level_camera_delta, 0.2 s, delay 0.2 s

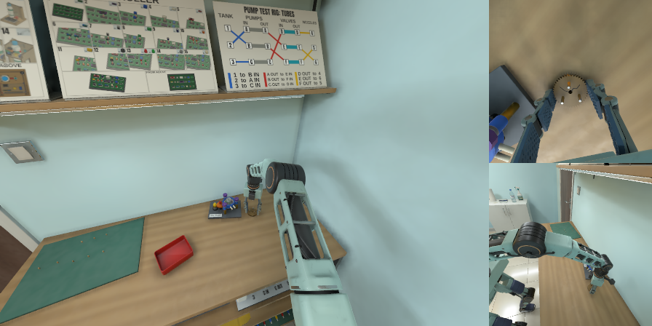R 47 732 673, 0 100 0, 97 0 -23, 56. Base. Camera 1535, 0 52 85, 100 0 0

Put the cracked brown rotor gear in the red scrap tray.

R500500499500500500490 B500500500
